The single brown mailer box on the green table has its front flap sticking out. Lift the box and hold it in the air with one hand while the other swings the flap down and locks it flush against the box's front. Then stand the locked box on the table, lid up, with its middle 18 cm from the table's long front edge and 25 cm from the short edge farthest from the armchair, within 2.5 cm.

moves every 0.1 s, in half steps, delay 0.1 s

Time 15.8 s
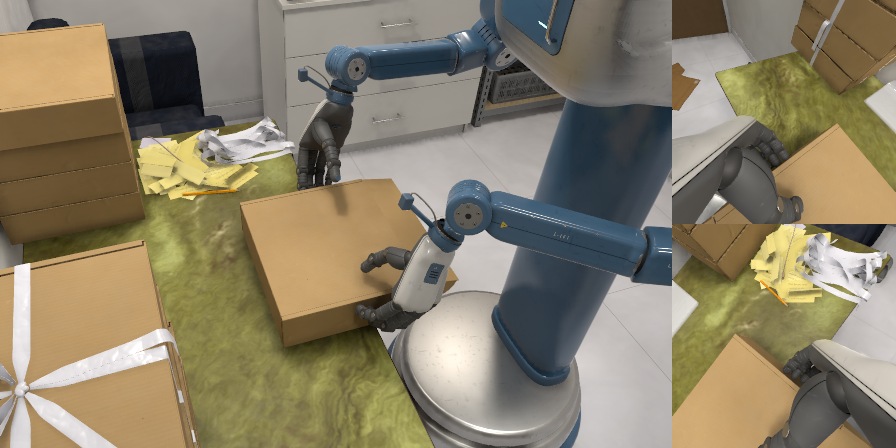C542 R499720524508556418454576547127t521492676i530640678m505641678r482641673l460641649e609669611 L524727449442568545503447585065t521477676i530391678m505390678r482390673l461387655e669672422

R509506489m501491501 L501508512
Lm501511498
R507500487 L499500510
Rm500492501
Ri500494501 Li500503500
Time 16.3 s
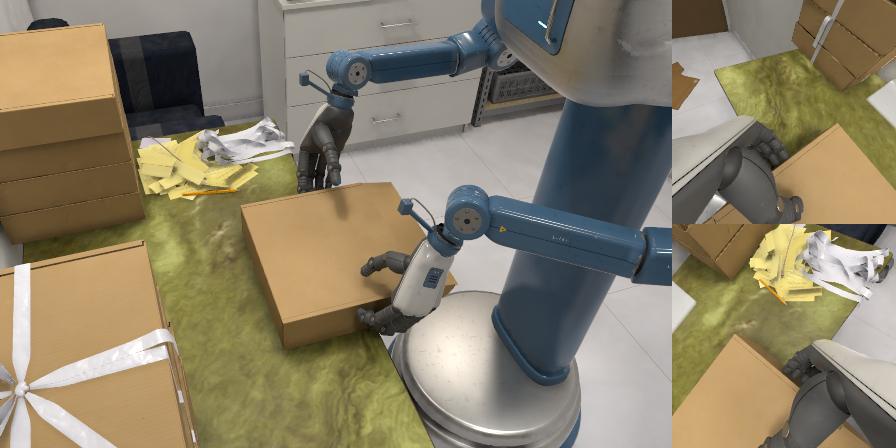C542 R499722524507557418454575547127t521492676i530640678m506640678r482641673l460641649e610669611 L524729449442568545503447585065t521477676i530391678m506390678r482390673l461387655e670672423

R507500489t500502500i500497501m500496501r500498500l500502499 L499498510
R506498495t500505501i500498500m500498500r500495500l500499501 L502498504
R504498502t500507501i500497500r500494500l500496502 L504498496
R499500516i500496501r500496500l501494503 L509500485i500502500
R494500528492500497500 L512494475i500500501m500507498
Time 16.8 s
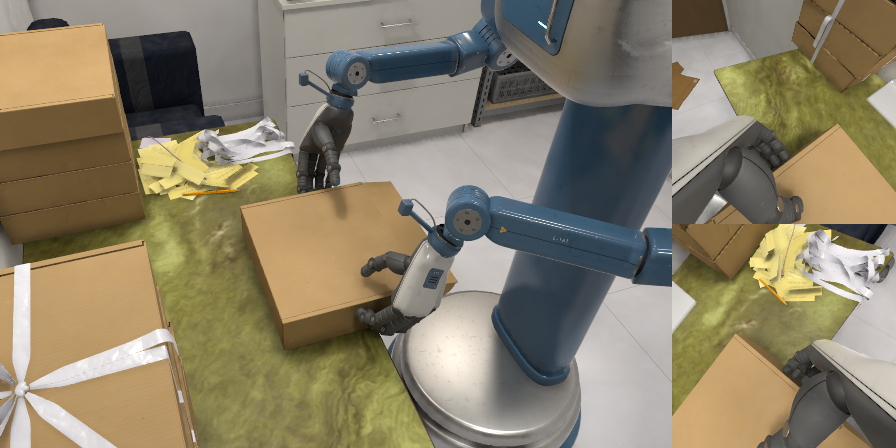C542 R499722525508556417454576546122t522498677i530640678m506641678r482636673l460638651e610669612 L524729449442568545504446584062t521477676i530394678m506395677r482390673l461387655e670671421

R495500536491500493500t500503500i500496500m500497500r500498500l500498501 L514478471i500498500m500502499e511488467
R503502538485502489500t500496499i500500499m500499500r500503500l500503499 L512458473i500497500m500493501
R511508537479504482500 L508432481m500491502
R519512534472504476500 L505416492e493498483
R521512532470504473500 L504414504e489502491
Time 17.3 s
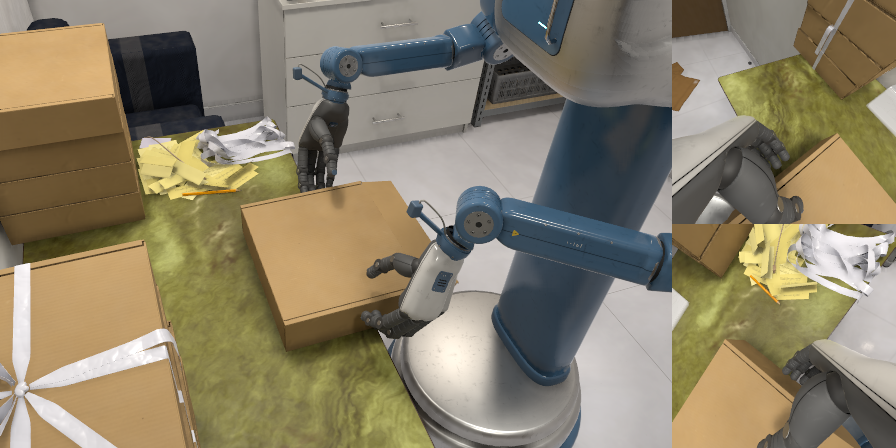C542 R499723533512544411463585537120t521496677i530637678m506637678r482638673l461637651e609667617 L526719443442567546504445584064t521477676i530391678m506393677r482390673l461387655e672669415

R521512532470504473500 L504422518e488504503
R522512530470504475500 L506438545e490510525
R524512530470504475500 L510452567e492514544
R524512528472504476500 L513464585500500504500e497516558
R522514528474504476500 L514468594e501514564
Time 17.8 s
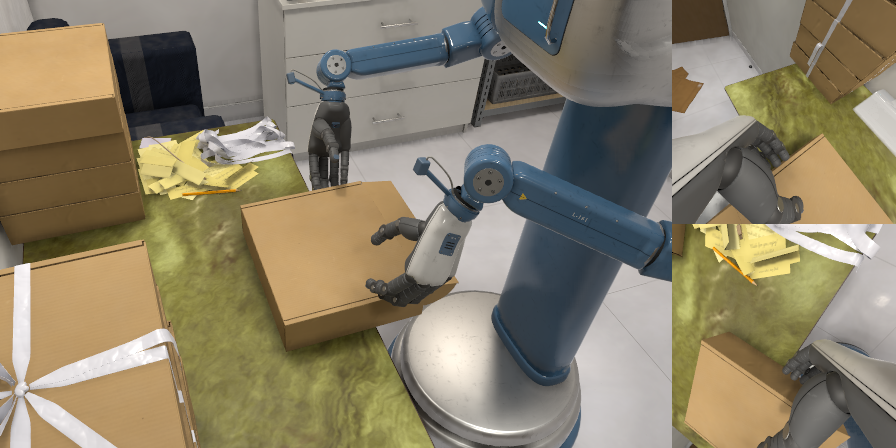C542 R504724540515515402485598513121t521496676i530637678m506637678r482638673l461637651e610666619 L528704452442567546504446584065t521477676i530391678m506391678r482390673l461387655e670672422

R520522522476502480500 L514470594502500504500e500512566
R514534519481502482500 L513470587502502504500e499510564
R509554509489502489500 L513470587e499508564
R504568502 L512470589e486508541
R504566494500500498500 L514470590502500504500e474510520
